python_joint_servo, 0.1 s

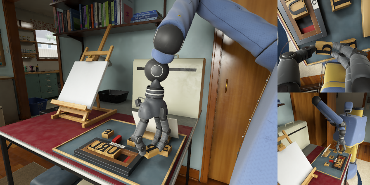R joints 132 -4 -107 130 -48 17 -45, 397 194 74, 4 5 -100, 1 -100 -5, 46, tips 0 -34 176, 15 34 178, -15 34 178. Torso joints 405. Base. Camera 56 525 361, 76 -62 -20, -63 -77 0
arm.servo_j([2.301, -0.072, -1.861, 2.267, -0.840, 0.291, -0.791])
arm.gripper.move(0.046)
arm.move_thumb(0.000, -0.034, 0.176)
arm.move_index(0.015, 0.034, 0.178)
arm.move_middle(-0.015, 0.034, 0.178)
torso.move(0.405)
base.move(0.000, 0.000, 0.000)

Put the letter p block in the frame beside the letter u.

arm.servo_j([2.309, -0.048, -1.868, 2.222, -0.810, 0.253, -1.003])
arm.gripper.move(0.031)
arm.move_thumb(0.000, -0.025, 0.174)
arm.move_index(0.015, 0.028, 0.176)
arm.move_middle(-0.015, 0.027, 0.177)
